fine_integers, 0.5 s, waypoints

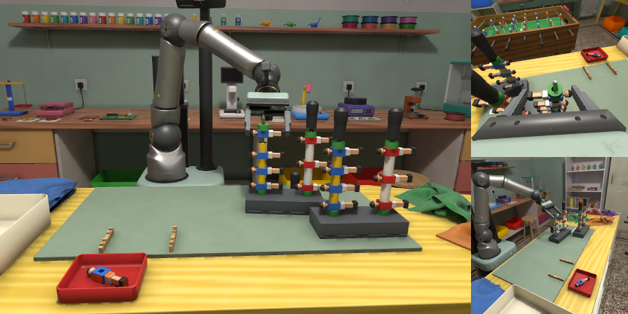R 481 318 219, 81 -9 -57, -11 -99 0, 88. Base. Camera 1364 186 393, -96 6 -27, 6 100 1
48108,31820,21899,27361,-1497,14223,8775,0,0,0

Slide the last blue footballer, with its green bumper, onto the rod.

48119,31823,20506,27343,-1571,14293,7782,2,44,0
